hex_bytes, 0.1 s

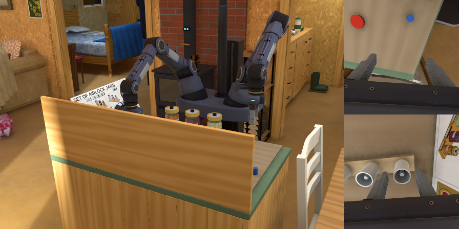R -219 691 1643, 0 100 0, -85 0 52, 50. L 367 623 1582, 0 100 0, 37 0 93, 92. Base. Camera 783, -1 35 94, 100 3 0

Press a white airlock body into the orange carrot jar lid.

7FF8008428008008008C9800800800800800800299800800800
